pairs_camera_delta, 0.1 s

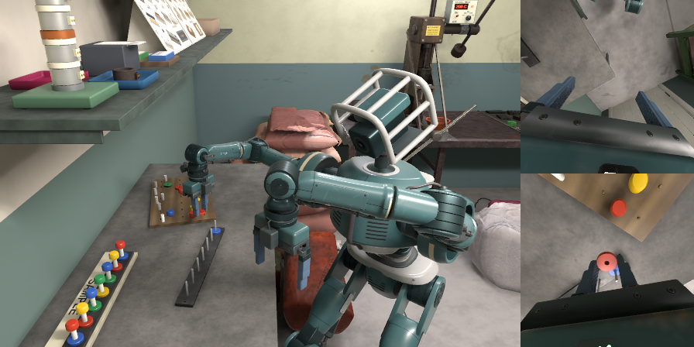R -209 128 1390, 0 91 41, 55 -34 76, 34. L 42 204 841, 0 92 40, 70 28 -66, 110. Base. Camera 752, 0 -92 -40

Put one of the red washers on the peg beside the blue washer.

R: position x=+25 y=+14 z=-43 rotation rx=+0.0 ry=+0.5 rz=+0.2 grip=-5 | L: position x=+0 y=+0 z=+0 | base forward=+0 left=+0 turn_left=+0.0
